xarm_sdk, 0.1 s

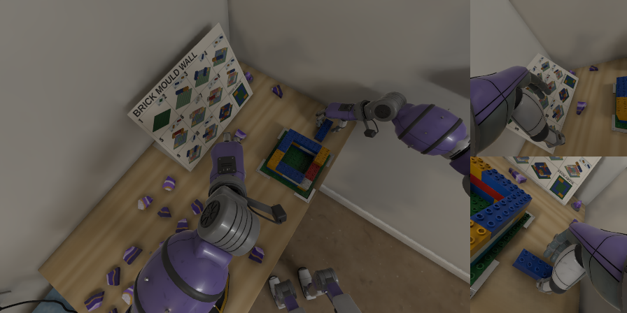R 669 -182 35, 0 0 -100, 75 67 0, 40, tips 15 19 124, 24 75 125, 6 74 126, -10 40 66. L 539 209 279, 25 -4 -97, -95 17 -25, 74, tips 15 -2 124, 23 -91 125, 6 -91 125, -10 -40 66. Base. Camera 372 238 769, 35 -7 -94, -26 -97 -2
right.set_servo_cartesian([668.9, -182.1, 35.1, 180.0, -0.1, 131.8])
right.set_gripper_position(358)
right.move_thumb(15.1, 19.2, 124.5)
right.move_index(23.6, 74.9, 125.2)
right.move_middle(6.0, 74.4, 125.6)
right.move_ring(-9.8, 40.3, 65.8)
left.set_servo_cartesian([539.4, 209.5, 278.9, -165.4, 0.1, -100.1])
left.set_gripper_position(653)
left.move_thumb(15.3, -2.2, 124.1)
left.move_index(23.3, -91.0, 125.3)
left.move_middle(5.9, -90.9, 125.2)
left.move_ring(-10.1, -40.0, 65.9)
base.move(0.0, 0.0, 0.0)

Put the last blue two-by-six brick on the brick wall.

right.set_servo_cartesian([669.3, -181.2, 22.1, 179.9, 0.0, 131.0])
right.set_gripper_position(289)
right.move_thumb(15.1, 23.2, 124.5)
right.move_index(23.6, 70.9, 125.2)
right.move_middle(6.0, 68.4, 125.7)
right.move_ring(-9.9, 40.3, 65.9)
left.set_servo_cartesian([539.5, 209.5, 278.8, -165.4, 0.1, -100.1])
left.set_gripper_position(656)
left.move_thumb(15.5, -2.3, 124.1)
left.move_index(23.2, -91.2, 125.3)
left.move_middle(5.9, -91.1, 125.2)
left.move_ring(-10.1, -40.2, 65.4)
base.move(0.1, 0.1, 0.0)
